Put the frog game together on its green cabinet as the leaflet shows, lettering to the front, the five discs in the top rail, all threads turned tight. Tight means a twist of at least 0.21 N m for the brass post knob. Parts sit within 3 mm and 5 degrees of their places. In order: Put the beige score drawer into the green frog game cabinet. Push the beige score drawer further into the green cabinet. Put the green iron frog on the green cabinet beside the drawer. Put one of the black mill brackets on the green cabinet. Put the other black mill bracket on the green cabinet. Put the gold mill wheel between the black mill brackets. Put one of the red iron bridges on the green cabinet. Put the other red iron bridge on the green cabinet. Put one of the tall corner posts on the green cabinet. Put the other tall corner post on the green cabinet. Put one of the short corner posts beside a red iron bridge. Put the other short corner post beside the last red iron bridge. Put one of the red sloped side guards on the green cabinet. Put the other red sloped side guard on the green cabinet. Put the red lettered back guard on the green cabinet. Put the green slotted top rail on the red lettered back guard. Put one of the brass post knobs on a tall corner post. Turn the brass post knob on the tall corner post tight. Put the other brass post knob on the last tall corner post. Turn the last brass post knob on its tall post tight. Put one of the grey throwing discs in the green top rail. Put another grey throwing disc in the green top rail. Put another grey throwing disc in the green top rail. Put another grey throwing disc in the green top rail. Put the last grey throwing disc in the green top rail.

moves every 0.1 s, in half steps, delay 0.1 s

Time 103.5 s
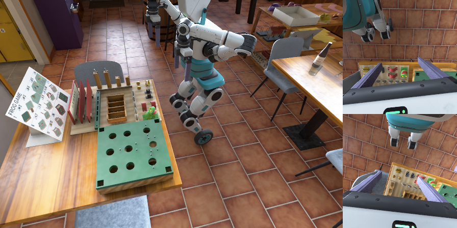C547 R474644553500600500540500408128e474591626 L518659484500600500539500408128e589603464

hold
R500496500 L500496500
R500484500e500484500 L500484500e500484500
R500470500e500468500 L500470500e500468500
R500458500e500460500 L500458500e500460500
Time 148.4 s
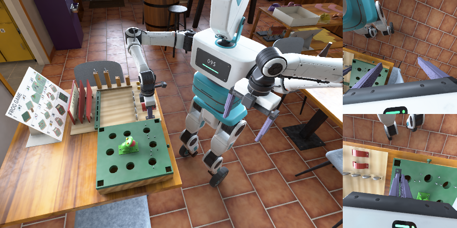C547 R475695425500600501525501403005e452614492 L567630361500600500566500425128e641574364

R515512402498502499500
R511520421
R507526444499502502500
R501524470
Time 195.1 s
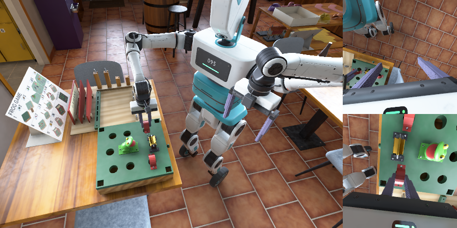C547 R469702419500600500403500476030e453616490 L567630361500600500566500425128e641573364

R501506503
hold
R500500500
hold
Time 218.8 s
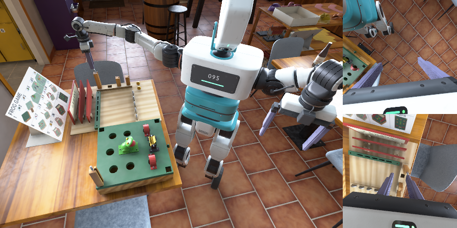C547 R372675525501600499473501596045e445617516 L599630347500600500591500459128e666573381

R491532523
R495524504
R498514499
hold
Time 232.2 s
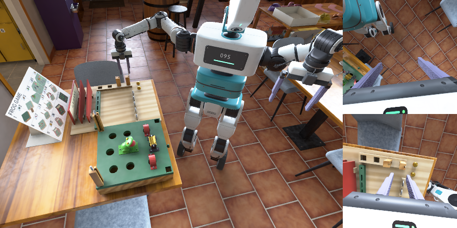C547 R421697538500600500597500524045e487618574 L623630393500600500594500465128e687573431

R498534520
R499522506
R501512498
R501504498
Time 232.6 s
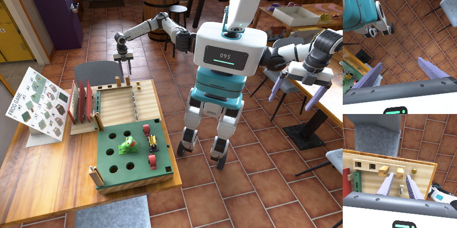C547 R421704542500600500597500524045e487619574 L623630393500600500594500465128e687573431

hold
hold
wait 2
R499508497500502500500
R499520497e498514499
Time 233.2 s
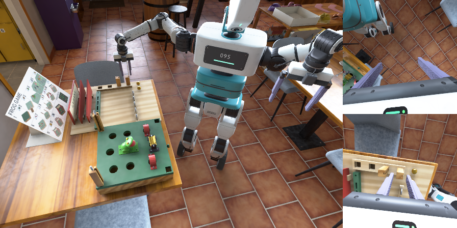C547 R421704542500600500597500524045e487619574 L623630393500600500594500465128e687573431

R499534497500502500500
R500544500
R499540502
R500532500
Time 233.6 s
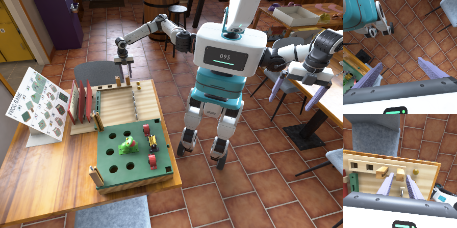C547 R421712542500600500597500523045e485622573 L623630393500600500594500465128e687573431

R500522500
R500516500
R500508500
hold
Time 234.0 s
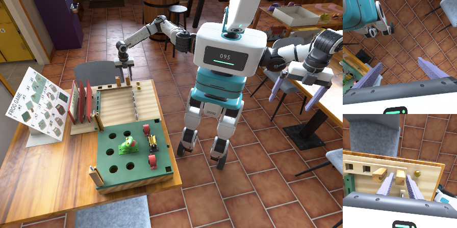C547 R421717542500600500597500523045e485623573 L623630393500600500594500465128e687573431

hold
R500500500500500500460
R500500500500500500460
R500500500500500500460
R500500500500500500461
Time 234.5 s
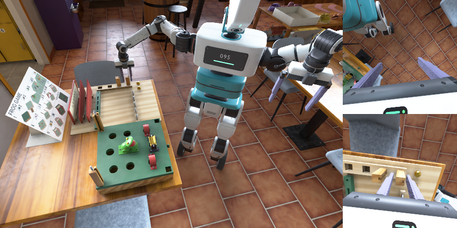C547 R421717542500600500597500522029e485623573 L623630393500600500594500465128e687573431

hold
hold
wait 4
R500486500
R501470498e505494503
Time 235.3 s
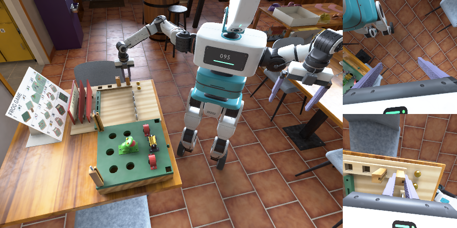C547 R421717542500600500597500522027e485623573 L623630393500600500594500465128e687573431

R505452491500496500500e509488505
R510440483500488500500e510482506
R518440464500478500500e506480506
R523448449500468500500e501480498
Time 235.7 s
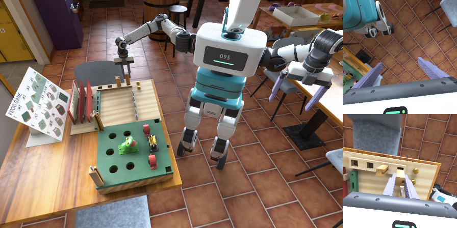C547 R423705539499600500596500529027e487619574 L623630393500600500594500465128e687573431

R525458441499464497500e492488498
R528466440499462497500
R528474440500462500500
R530478441500464500500
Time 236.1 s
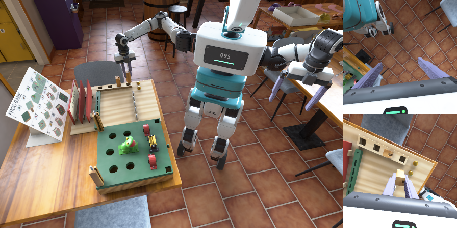C547 R429697526500600500584500554027e485616573 L623630393500600500594500465128e688572431

R528478440498464499500
R527480437498462499500e478502487
R531482435499462497500e471504483
R532482433501462498500e465504480
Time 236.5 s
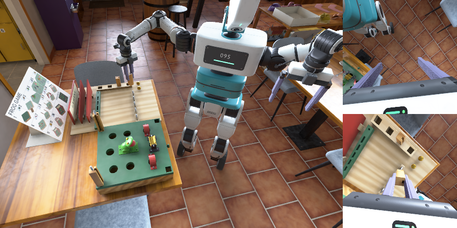C547 R435692512500600500565500576027e480616570 L623630393500600500594500465128e687574431

R532482428500464500500
R533484427498464499500
R536484426498464499500
R537484424498462499500
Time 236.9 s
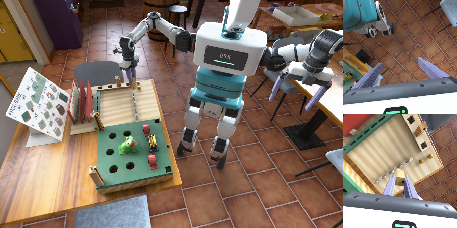C547 R442688496500600500540500591027e470616563 L623630393500600500594500465128e687573431

R537484420500462500500e443508446
R539486416500464500500e439514437
R538486414498464499500
R540486415498462499500
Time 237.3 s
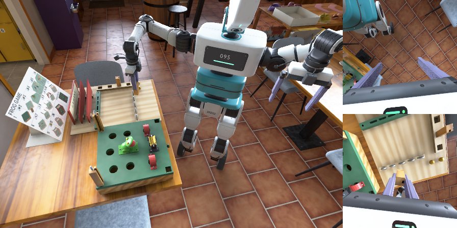C547 R451684478500600501512499599027e457617550 L623630393500600500594500465128e687573431

R541486413498462499500
R543486409500464500500
R544486408500464500500
R542488407498464499500
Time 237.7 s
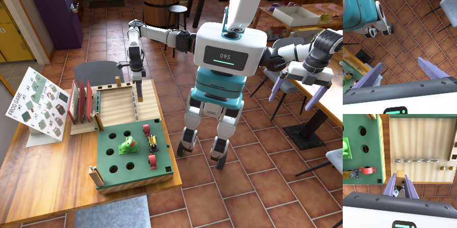C547 R460681458500600501483499599027e446618528 L623630393500600500594500465128e687573431

R542488407498464499500
R542488407498462499500
R541490408498462499500
R542492411498464499500
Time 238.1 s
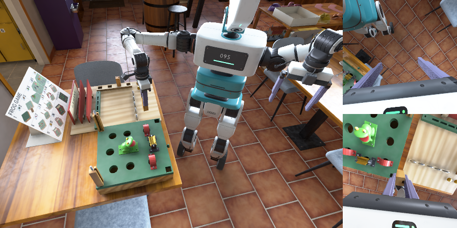C547 R469679437500600501456499590027e442619503 L623630393500600500594500465128e687573431

R541494413497464501500
R537496415497462501500
R536496417500462500500e519494412
R536496417500464500500
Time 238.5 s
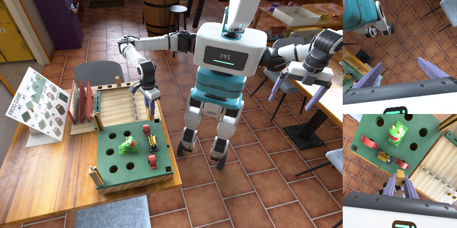C547 R478677417500600501432500573027e445619481 L623630393500600500594500465128e687573431

R536500422497464501500
R534502425497462501500
R531504426498462499500
R530504427498464499500
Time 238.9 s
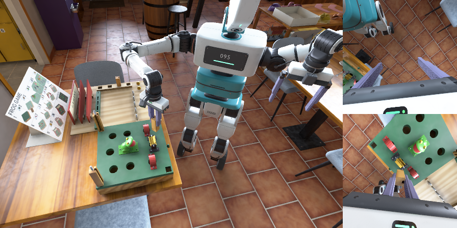C547 R486677400500600501414499550027e453619463 L623630393500600500594500465128e687573431

R529508429497464501500
R527510433497464501500
R526512434498462499500
R526512434498462499500
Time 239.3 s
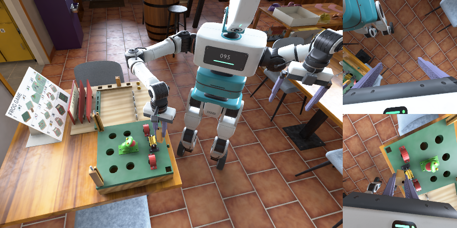C547 R492679384500600501403500524027e463619450 L623630393500600500594500465128e687573431

R527516437497464501500
R527522437497464501500
R525530436499462502500
R523538440499464502500
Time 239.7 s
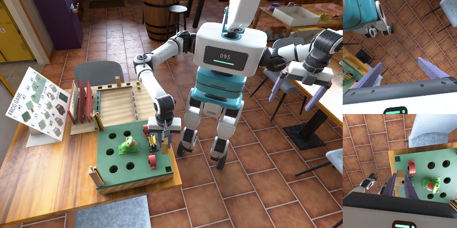C547 R498684370500600501400500495027e476621439 L623630393500600500594500465128e687573431

R520548454498472499500
R513552466498482499500
R506542482497490501500
R501524494
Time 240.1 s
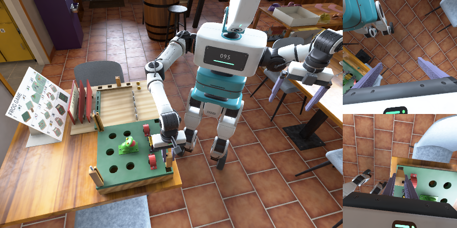C547 R502694361500600501403501477027e486625433 L623630393500600500594500465128e687573431

R500512500
R499506502
hold
R500500500
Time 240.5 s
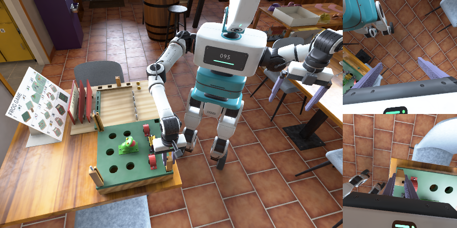C547 R502697360500600500403500476027e485626434 L623630393500600500594500465128e687573431

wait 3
R499504502
R499510502502502501500
R497510501
R500508500
